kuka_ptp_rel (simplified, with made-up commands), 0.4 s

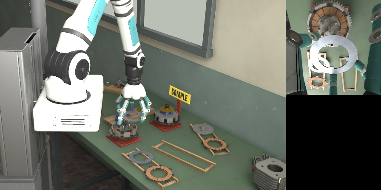R joints -56 33 126 -1 22 73, 288 341 134, 1 -1 -100, 96 -27 1, 97, tips 0 -56 147, 101 -33 139, 33 46 146, -33 45 147, -101 -33 138. Torso joints 785. Base. Camera 229 -1237 904, 6 92 -39, 100 -5 4

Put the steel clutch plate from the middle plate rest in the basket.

PTP_REL {A1 -5.76, A2 4.67, A3 -1.68, A4 -0.65, A5 -3.31, A6 3.27}
GRIP(81.6)
